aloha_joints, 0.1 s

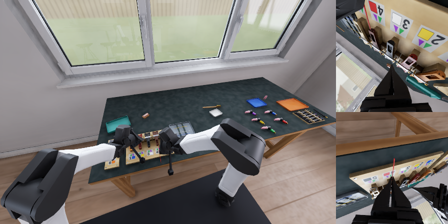R joints 33 8 138 -6 94 43, 368 -81 45, 58 29 -76, 7 91 40, 1. L joints 31 25 118 -15 89 52, 470 5 73, 67 -43 -61, -9 77 -63, 0. Camera 32 -25 710, 69 -22 -69, -30 -95 0
[0.548, 0.428, 2.057, -0.256, 1.554, 0.915, 0.00, 0.568, 0.134, 2.409, -0.104, 1.637, 0.752, 0.02]

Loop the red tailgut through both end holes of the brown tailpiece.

[0.548, 0.428, 2.057, -0.256, 1.554, 0.915, 0.00, 0.558, 0.144, 2.396, -0.104, 1.630, 0.744, 0.01]
